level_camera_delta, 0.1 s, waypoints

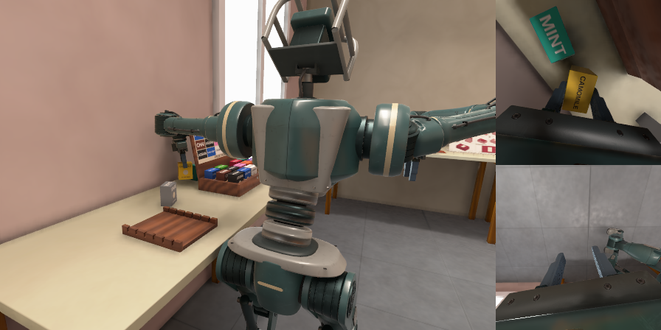R 613 254 998, 1 100 0, -22 0 -98, 51. L -313 308 1349, 13 99 3, 34 -2 -94, 43. Base. Camera 405, 0 22 98, 100 -2 0

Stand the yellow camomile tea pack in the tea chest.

R500500500501499500500 L495476489496481501499 B500500500
